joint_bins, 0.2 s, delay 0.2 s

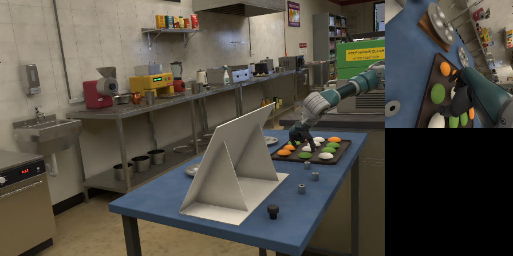R joints 107 68 -118 127 -133 90 -105, 463 -319 54, -13 -35 -93, 94 -35 0, 44, tips 15 6 124, 15 87 125, 6 44 75, -10 40 66, -21 40 59. Torso joints 633. Base. Camera 63 1018 440, 56 -80 -20, -83 -55 -9

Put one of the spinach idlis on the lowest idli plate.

122 127 128 127 123 126 131 118 128 128 128 128 128 128 128 128 128 128 128 128 128 128 128 128 128 128 128
